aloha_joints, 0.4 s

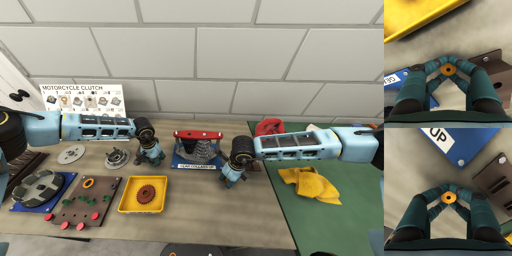R joints 98 50 -121 125 -100 67 -52, 363 -170 16, 0 0 -100, 61 -79 0, 0, tips 19 -5 130, 19 9 131, -19 10 130, -19 -8 130. L joints 104 35 -127 100 -83 60 124, 466 160 16, 0 0 -100, 44 90 0, 0, tips 19 7 130, 19 -7 130, -19 -7 130, -19 9 130. Torso joints 718. Base. Head -2 45. Camera 136 -3 561, 71 -3 -70, -4 -100 0
[1.808, 0.609, -2.211, 1.747, -1.450, 1.047, 2.157, 0.00, 0.019, 0.007, 0.130, 0.019, -0.007, 0.130, -0.019, -0.007, 0.130, -0.019, 0.009, 0.130, 1.716, 0.879, -2.109, 2.187, -1.751, 1.174, -0.904, 0.00, 0.019, -0.005, 0.130, 0.019, 0.009, 0.131, -0.019, 0.010, 0.130, -0.019, -0.008, 0.130, 0.718, 0.000, 0.000, 0.000, -0.038, 0.778]

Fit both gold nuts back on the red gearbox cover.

[1.849, 0.628, -2.192, 1.772, -1.424, 1.087, 2.151, 0.00, 0.019, 0.003, 0.128, 0.019, 0.002, 0.126, -0.019, 0.002, 0.125, -0.019, -0.003, 0.125, 1.759, 0.903, -2.078, 2.217, -1.699, 1.218, -0.916, 0.00, 0.019, 0.001, 0.128, 0.019, 0.000, 0.127, -0.019, 0.003, 0.127, -0.019, -0.001, 0.127, 0.718, 0.000, 0.000, 0.000, -0.037, 0.778]
